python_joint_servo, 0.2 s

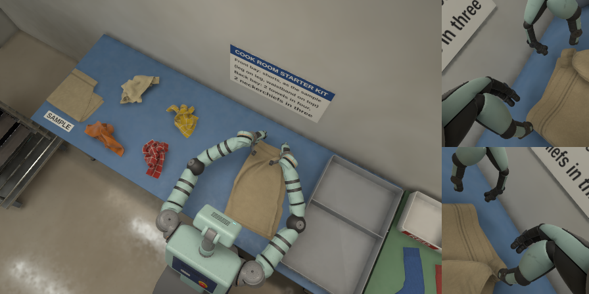R joints 103 39 -53 62 86 -79 45, 764 -81 74, 7 3 -100, 93 35 8, 40, tips 13 15 104, 17 66 105, 3 68 105. L joints 100 31 -40 58 78 -86 44, 766 59 75, 7 -3 -100, -93 36 -8, 40, tips 13 -15 104, 18 -67 105, 3 -68 105. Torso joints 90. Base. Camera 132 -111 1707, 28 19 -94, 51 -86 -2
right.servo_j([1.793, 0.685, -0.917, 1.076, 1.499, -1.385, 0.793])
right.gripper.move(0.040)
right.move_thumb(0.013, 0.015, 0.104)
right.move_index(0.017, 0.066, 0.105)
right.move_middle(0.003, 0.068, 0.105)
left.servo_j([1.739, 0.548, -0.690, 1.014, 1.354, -1.505, 0.760])
left.gripper.move(0.040)
left.move_thumb(0.013, -0.015, 0.104)
left.move_index(0.018, -0.067, 0.105)
left.move_middle(0.003, -0.068, 0.105)
torso.move(0.090)
base.move(0.000, 0.000, 0.000)

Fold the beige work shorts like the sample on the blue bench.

right.servo_j([1.822, 0.584, -0.926, 0.912, 1.500, -1.367, 0.716])
right.gripper.move(0.045)
right.move_thumb(0.012, 0.011, 0.104)
right.move_index(0.017, 0.068, 0.105)
right.move_middle(0.003, 0.067, 0.105)
left.servo_j([1.750, 0.506, -0.695, 0.915, 1.354, -1.476, 0.695])
left.gripper.move(0.044)
left.move_thumb(0.013, -0.011, 0.104)
left.move_index(0.018, -0.068, 0.106)
